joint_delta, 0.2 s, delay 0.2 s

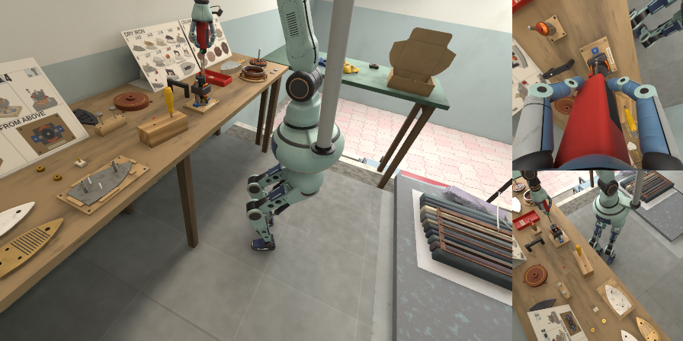R joints 30 7 88 5 76 -133, 399 -215 1110, 0 0 -100, -21 98 0, 39, tips 0 -31 146, 21 12 146, -23 15 146. Torso joints 220. Base. Camera 193 950 1412, -7 -75 -66, -99 0 10

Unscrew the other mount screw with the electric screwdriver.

R498506514500480501485t500525489i469483480m532481480 B500500500
